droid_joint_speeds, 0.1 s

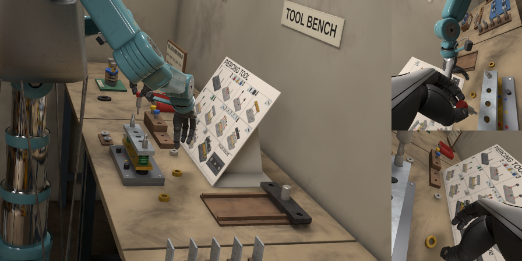R joints 29 41 -64 89 40 -34 8, 415 -172 933, 0 0 -100, 76 65 0, 47, tips 15 16 124, 24 78 125, 6 78 125. L joints 28 17 -65 113 22 -70 18, 317 -45 1053, 0 0 -100, -57 82 -1, 14, tips 15 -32 124, 24 -61 125, 6 -62 125. Torso joints 550. Base. Camera -370 -1679 1520, 46 83 -31, 89 -44 12

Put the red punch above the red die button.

[0.00, 0.00, 0.00, 0.00, 0.01, 0.00, 0.00, 0.51, 0.000, 0.000, 0.000, 0.000, 0.000, 0.000, 0.000, 0.000, 0.000, -0.11, -0.01, -0.07, -0.31, -0.09, 0.30, -0.08, 1.00, 0.000, 0.000, 0.000, 0.000, 0.000, 0.000, 0.000, 0.000, 0.000, 0.000, 0.000, 0.000, 0.00]
